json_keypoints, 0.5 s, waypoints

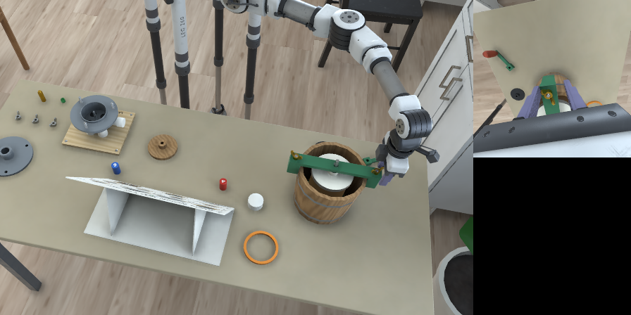R 916 71 230, 0 0 -100, 80 -60 0, 46. Base. Camera 1238 -642 1278, -45 31 -84, 51 86 4
{"arm": {"points": [916.1, 70.9, 349.5, 889.5, 90.4, 229.5, 942.1, 50.7, 229.5]}, "base": [0.0, 0.0, 0.000]}

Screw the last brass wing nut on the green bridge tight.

{"arm": {"points": [900.7, 67.1, 347.5, 873.8, 86.4, 227.6, 926.6, 47.0, 227.5]}, "base": [0.0, 0.1, 0.000]}
